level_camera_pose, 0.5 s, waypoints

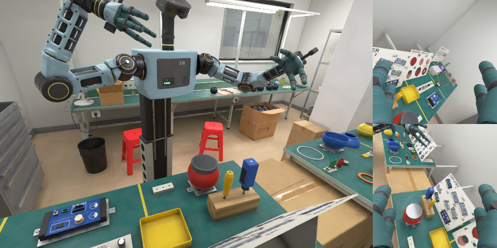R -127 -11 641, 90 40 -15, -1 -34 -94, 112, tips 19 -66 131, 19 66 131, -19 66 131, -19 -66 131. L 366 86 659, -56 7 -83, -61 -71 35, 112, tips 19 66 131, 19 -66 131, -19 -66 131, -19 66 131. Base. Camera 614, 2 43 90, 100 -4 0
R468497410590540485499466406112t500500500i500500500m500500500r500500500 L592522415444507417439429535112t500500500i500500500m500500500r500500500 B500500500

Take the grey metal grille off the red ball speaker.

L573539395458486410551414490112
